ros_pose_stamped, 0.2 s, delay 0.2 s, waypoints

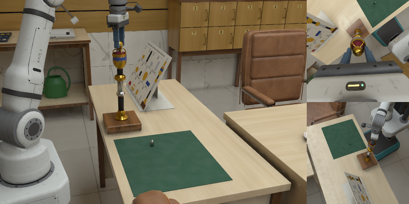R 494 307 370, 0 0 -100, -69 -73 0, 41. Camera 20 -939 651, 42 83 -37, 89 -45 1
pose: {position: {x: 0.4936, y: 0.3067, z: 0.3697}, orientation: {x: -0.929, y: 0.371, z: -0.002, w: 0.000}}
gripper: {position: 0.0407}

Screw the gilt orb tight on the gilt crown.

pose: {position: {x: 0.4940, y: 0.3068, z: 0.3701}, orientation: {x: -1.000, y: -0.027, z: -0.002, w: -0.002}}
gripper: {position: 0.0210}
